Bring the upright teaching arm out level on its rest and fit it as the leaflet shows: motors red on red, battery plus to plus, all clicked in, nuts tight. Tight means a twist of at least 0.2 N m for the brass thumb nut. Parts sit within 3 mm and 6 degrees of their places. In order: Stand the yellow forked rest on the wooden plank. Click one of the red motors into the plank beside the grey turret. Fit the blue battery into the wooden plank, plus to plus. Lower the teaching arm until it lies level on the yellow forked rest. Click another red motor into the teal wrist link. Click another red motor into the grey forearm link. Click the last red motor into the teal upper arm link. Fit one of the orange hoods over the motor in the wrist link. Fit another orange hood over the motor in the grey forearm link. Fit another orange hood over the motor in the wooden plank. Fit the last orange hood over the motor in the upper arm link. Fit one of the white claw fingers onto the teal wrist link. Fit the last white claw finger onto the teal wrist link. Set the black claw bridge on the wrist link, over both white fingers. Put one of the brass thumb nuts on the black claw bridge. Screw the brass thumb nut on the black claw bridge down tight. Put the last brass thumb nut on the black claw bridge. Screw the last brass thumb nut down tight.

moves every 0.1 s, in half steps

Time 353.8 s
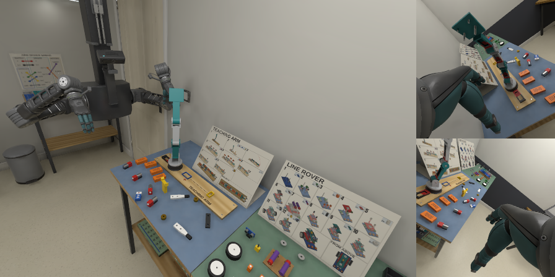C528 R352615473500600500569499427096t515488623i521606624m504606625r487607622e260618488 L446600535500600501430499572096t515512623i521394624m504394625r487393622e431620611

hold
R500498500 L500498500
R500494500e500494500 L500494500e500494500
R500486500e500486500 L500486500e500486500
R500480500e500478500 L500478500e500478500
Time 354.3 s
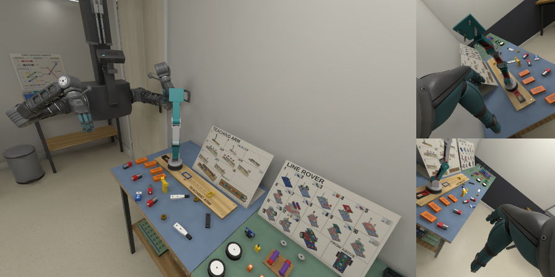C528 R352614473500600500569499428096t515488623i521606624m504606625r487607622e260617488 L446599535500600501430499572096t515512623i521394624m504394625r487393622e431619611

R500472500e500472500 L500472500e500472500
R500466500e500466500 L500468500e500466500
R500460500e503462500 L500462500e500462500
R500456500e503458500 L500454500e498456499
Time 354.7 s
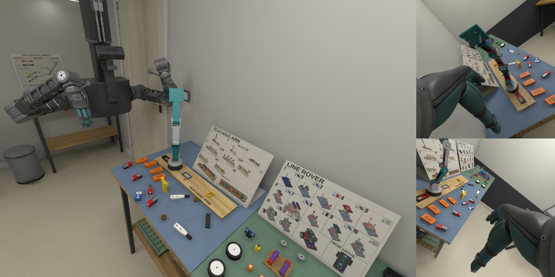C528 R352607473500600500569500428096t515488623i521606624m504606625r487607622e260610488 L446592535500600501430499572096t515512623i521394624m504394625r487393622e431612611

R500452500e503456500 L500450500e497452498
R500458500e503462500 L500458500e498460499
R500460500e503462500 L500460500e500462500
R500458500e500458500 L500458500e500458500
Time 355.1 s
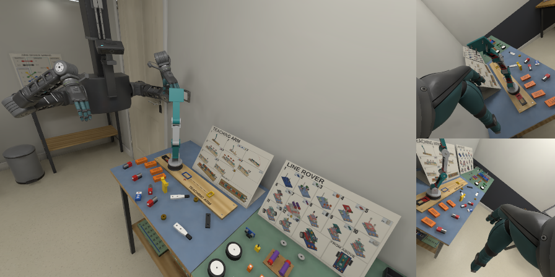C528 R352598473500600500569500428096t515488623i521606624m504606625r487607622e261602488 L446583535500600501430499572096t515512623i521394624m504394625r487393622e431603611

R500460500e500458500 L500460500e500460500
R500460500e500460500 L500462500e500462500
R500458500e500460500 L500460500e500458500
R500462500e500462500 L500462500e500462500
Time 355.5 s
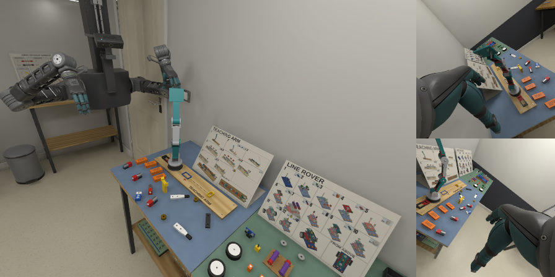C528 R352589473500600500569499428096t515488623i521606624m504606625r487607622e260593488 L446574535500600501430499572096t515512623i521394624m504394625r487393622e431594611

R500466500e498464499 L500464500e500464500
R500458500e500458500 L500456500e500456500
R500454500e500456500 L500456500e500454500
R500460500e500460500 L500462500e500462500
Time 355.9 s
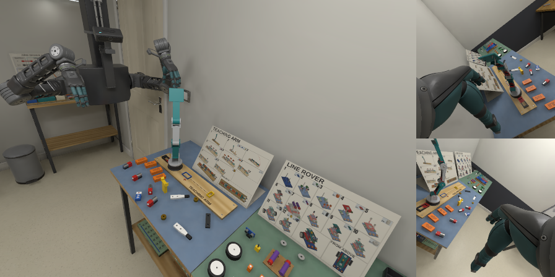C528 R352581473500600500569499428096t515488623i521606624m504606625r487607622e260585488 L446566535500600501430499572096t515512623i521394624m504394625r487393622e431586611

R500464500e500462500 L500464500e500464500
R500462500e500462500 L500460500e500460500
R500462500e500462500 L500462500e500462500
R500462500e500462500 L500462500e500462500
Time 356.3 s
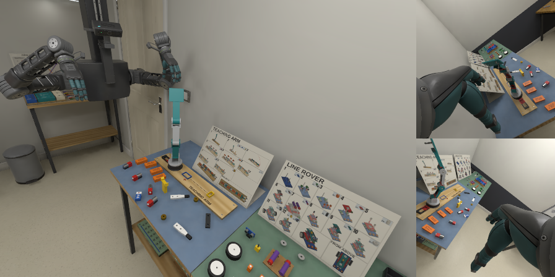C528 R352573473500600500569499428096t515488623i521606624m504606625r487607622e260577488 L446558535500600501430499572096t515512623i521394624m504394625r487393622e431578611

R500464500e498462499 L500464500e500464500
R500458500e500458500 L500458500e500458500
R500456500e500456500 L500456500e500456500
R500458500e500458500 L500458500e500456500
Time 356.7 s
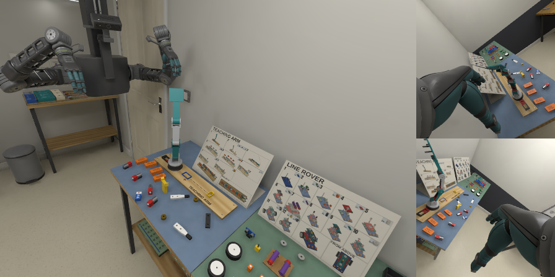C528 R352564473500600500569499428096t515488623i521606624m504606625r487607622e260568488 L446550535500600501430500572096t515512623i521394624m504394625r487393622e431570611

R500460500e500460500 L500460500e500458500
R500462500e500462500 L500462500e500462500
R500462500e500462500 L500460500e500462500
R500460500e500460500 L500460500e500460500
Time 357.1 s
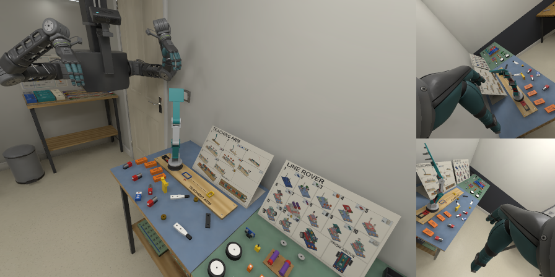C528 R352556473500600500569500428096t515488623i521606624m504606625r487607622e260560488 L446542535500600501430499572096t515512623i521394624m504394625r487393622e431562611

R500458500e500458500 L500460500e500460500
R500460500e500460500 L500460500e500460500
R500460500e500460500 L500460500e500460500
R500460500e500460500 L500460500e500460500
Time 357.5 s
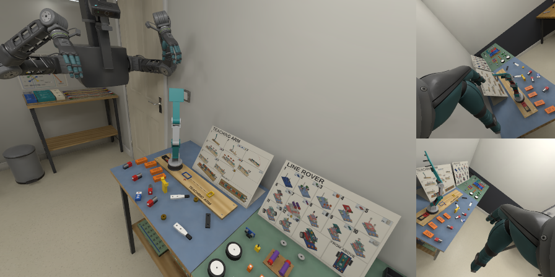C528 R352549473500600500569500428096t515488623i521606624m504606625r487607622e260552488 L446534535500600501430499572096t515512623i521394624m504394625r487393622e431553611

R500462500e500460500 L500462500e500462500
R500460500e500460500 L500460500e500460500
R500460500e500460500 L500460500e500460500
R500460500e500460500 L500460500e500460500
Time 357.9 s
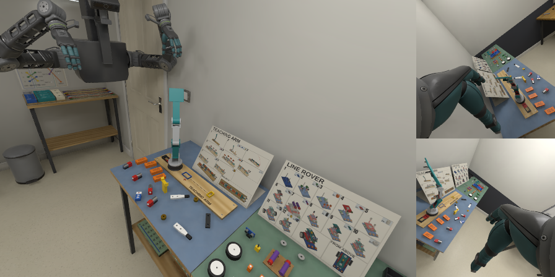C528 R352540473500600500569499428096t515488623i521606624m504606625r487607622e260544488 L446525535500600501430499572096t515512623i521394624m504394625r487393622e431545611

R500460500e500460500 L500460500e500460500
R500460500e500460500 L500460500e500460500
R500462500e500460500 L500462500e500462500
R500462500e500460500 L500462500e500462500
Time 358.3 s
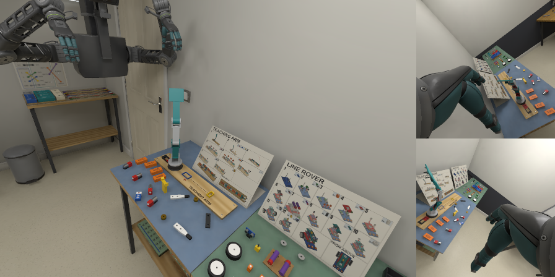C528 R352532473500600500569499428096t515488623i521606624m504606625r487607622e260536488 L446517535500600501430499572096t515512623i521394624m504394625r487393622e431537611

R500460500e500460500 L500460500e500460500
R500458500e500460500 L500458500e500458500
R500460500e500462500 L500460500e500460500
R500462500e500462500 L500462500e500462500
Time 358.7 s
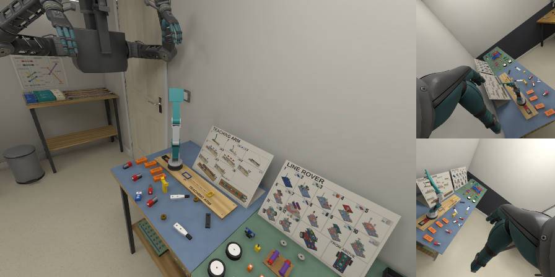C528 R352523473500600500569499428096t515488623i521606624m504606625r487607622e260527488 L446509535500600501430499572096t515512623i521394624m504394625r487393622e431529611

R500464500e500462500 L500464500e500464500
R500468500e497464500 L500468500e502466501
R500474500e494466501 L500474500e503472502
R500482500e496476499 L500482500e500478500
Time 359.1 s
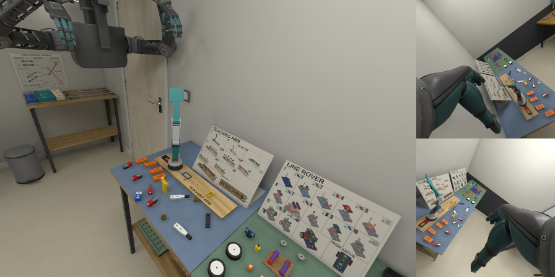C528 R352517473500600500569499428096t515488623i521606624m504606625r487607622e260520488 L446502535500600501430500572096t515512623i521394624m504394625r487393622e431522611

R500488500e498486499 L500488500e499488502
hold
hold
hold
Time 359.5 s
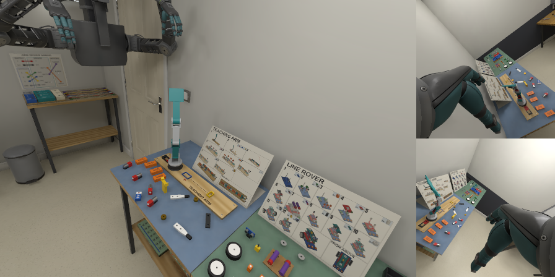C528 R352515473500600500569499428096t515488623i521606624m504606625r487607622e260518488 L446501535500600501430499572096t515512623i521394624m504394625r487393622e431520611

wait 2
Ri501500500r500492501
Ri502500500m501500500r500462496
Rm502500500r502437471
Rm502500500r502448450
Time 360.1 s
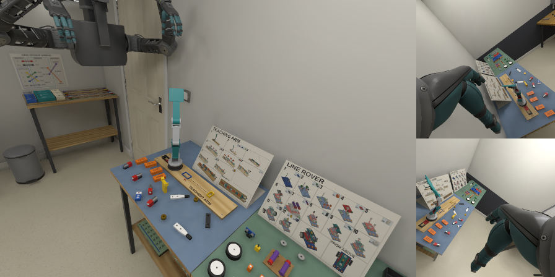C528 R352515473500600500569499428096t515488623i523605624m505606625r487565615e260518488 L446500535500600501430499572096t515512623i521394624m504394625r487393622e431520611

Ri501500500r503474455
Rr501496474
hold
Rr500501495
